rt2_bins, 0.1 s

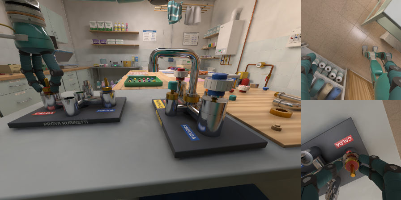R 586 -12 943, 3 3 -100, 83 55 4, 29, tips 0 -24 146, 12 23 147, -12 22 146. L 301 380 1116, 0 0 -100, 0 -100 0, 126, tips 0 75 145, 12 -74 147, -12 -74 147. Base. Head -38 20. Camera 176 -57 1009, 74 -58 -34, -62 -79 0

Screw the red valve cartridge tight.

0 128 128 128 128 128 128 196 128 128 128 128 128 128 128 128 128 128 128 128 128 128 128 0 128 128 128 128 128 128 128 128 128 128 128 128 128 128
